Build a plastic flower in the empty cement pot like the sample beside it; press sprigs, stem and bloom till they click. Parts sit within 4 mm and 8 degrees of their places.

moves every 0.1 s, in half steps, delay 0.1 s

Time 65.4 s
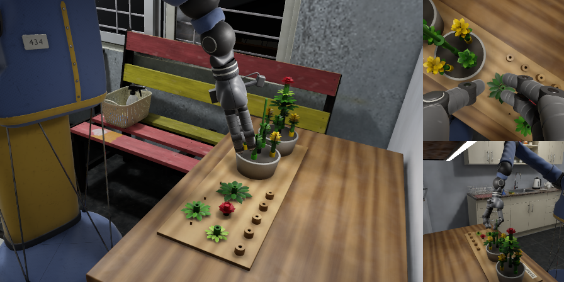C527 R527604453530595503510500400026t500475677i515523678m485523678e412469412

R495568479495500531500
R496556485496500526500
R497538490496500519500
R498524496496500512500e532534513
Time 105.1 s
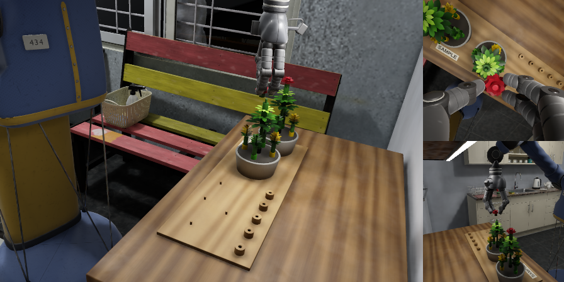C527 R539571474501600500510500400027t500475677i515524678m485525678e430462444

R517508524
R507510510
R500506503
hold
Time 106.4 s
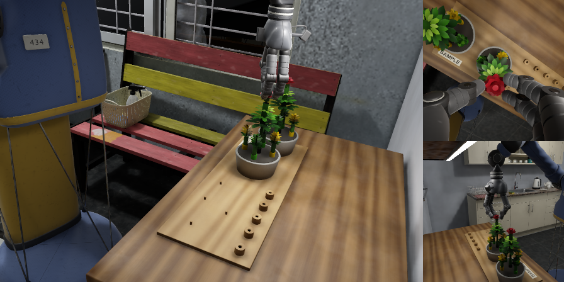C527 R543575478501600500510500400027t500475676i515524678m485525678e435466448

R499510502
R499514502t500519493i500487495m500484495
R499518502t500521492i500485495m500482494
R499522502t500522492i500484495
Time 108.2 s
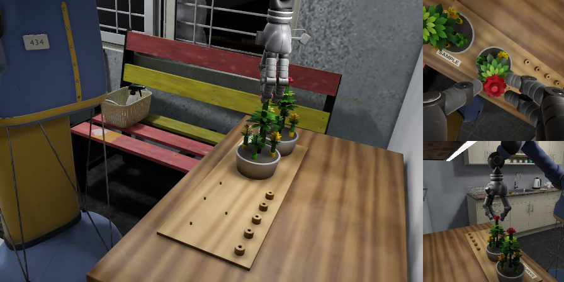C527 R542577478501600500510500400036t500470676i515528677m485529678e435467448

R496478502500500497500t500487501i500513501m500512501
R492462501500500493500t500482501i500518501m500517501
R476470500502502484500m500515500
R461486499502502474500t500491500i500509500
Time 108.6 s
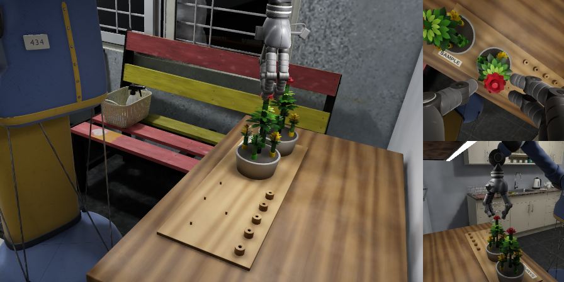C527 R542573478503600500510499400057t500459677i515539678m485539678e432464446

R455494497503502468500
R453494500506502465500
R452496502504502464500i500501500
R453496503504502464500
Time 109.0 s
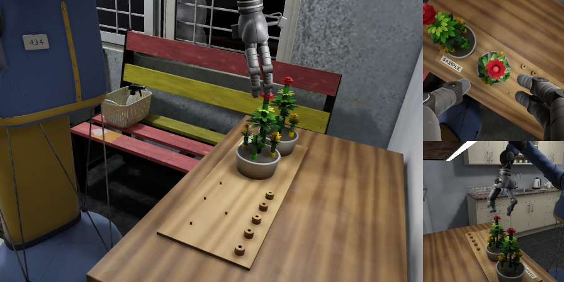C527 R533571478526596501508499400074t500451677i515547678m485548678e416462425

R455498504505500466500
R456498503505500466500
R454500502503502465500
R454500502503502465500e445516443
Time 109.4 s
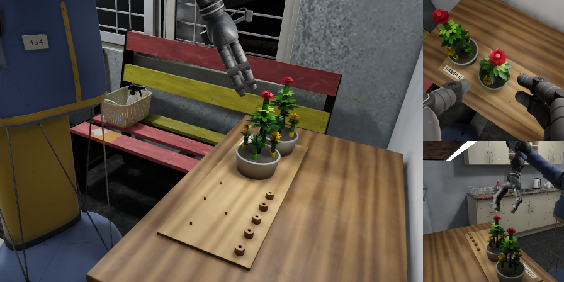C527 R524570478552586503506499400075t500450677i515548678m485548678e401463408

R454500502503502465500e450520447
R456500503503502465500e457528447
R463500503502500470500e467530454
R469500502502500474500
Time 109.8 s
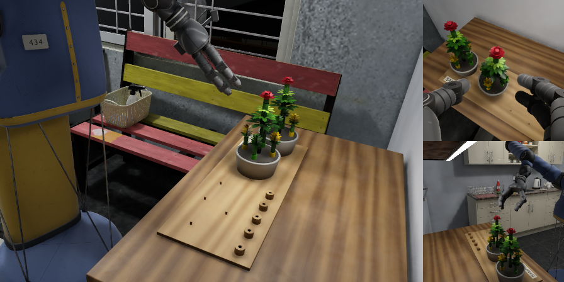C527 R514570478573568503504500400075t500450677i515548678m485548678e390466397

R478500504501500481500
R486498505500500490500
R495498504
hold
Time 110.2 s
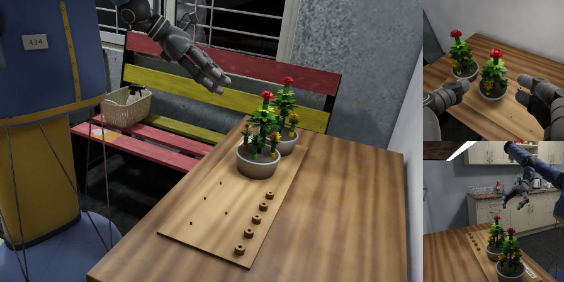C527 R509570477582557503504500400075t500450677i515548678m485548678e386470392

hold
hold
hold
hold
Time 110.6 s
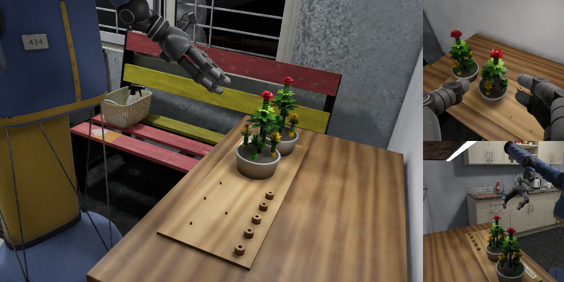C527 R509570477582557503504499400075t500450677i515548678m485548678e386470392

hold
hold
hold
hold
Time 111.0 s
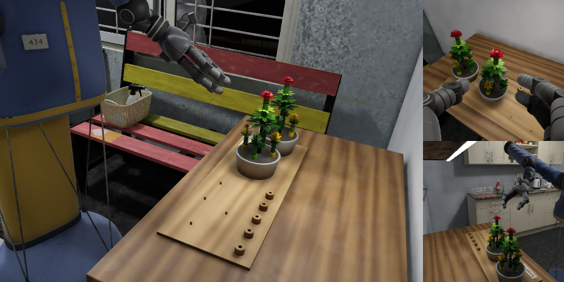C527 R509570477582557503504499400075t500450677i515548678m485548678e386470392

done
